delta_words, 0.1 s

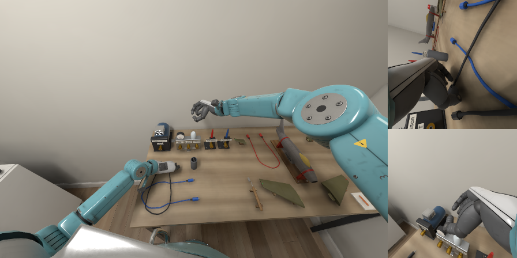R -9 390 486, -74 67 -12, -20 -6 98, 8, tips 18 31 106, 18 64 107, 6 43 74. L -128 636 355, -4 87 50, -98 5 -17, 8, tips 17 -30 106, 18 -64 108, 6 -43 75. Base. Head 12 44. Camera 640, 0 70 72, 100 0 0

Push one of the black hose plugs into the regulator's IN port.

R right 0 close 1t501499500i499500500m500500500 L down 5 away 1 tipaway 0 close 3t500497500i500504500m500500500 B500500500
